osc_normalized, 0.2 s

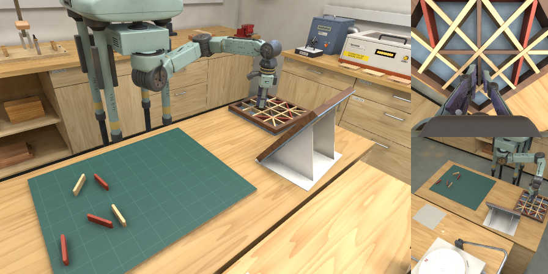R 483 433 54, 1 0 -100, 73 -69 0, 12. Base. Camera 1146 -441 548, -65 53 -55, 61 79 4

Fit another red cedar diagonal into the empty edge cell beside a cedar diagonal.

[0.003, -0.053, 0.076, 0.000, 0.000, 0.000, 0.74, 0.000, 0.000, 0.000]
